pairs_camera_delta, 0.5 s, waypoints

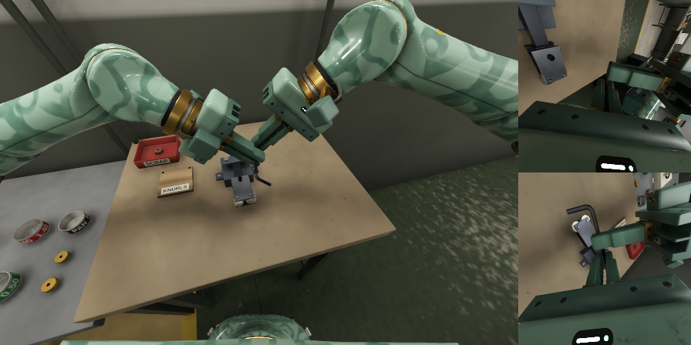R 1 -57 335, -64 49 59, -77 -42 -49, 7. L -5 -28 320, 78 41 48, 63 -50 -60, 4. Base. Camera 390, 0 -65 -76

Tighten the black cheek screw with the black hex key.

R: position x=+8 y=-6 z=-7 rotation rx=-0.1 ry=+0.3 rz=+0.4 grip=+21 | L: position x=+0 y=+0 z=+0 rotation rx=+0.0 ry=+0.0 rz=-0.1 grip=-4 | base forward=+0 left=+0 turn_left=+0.0
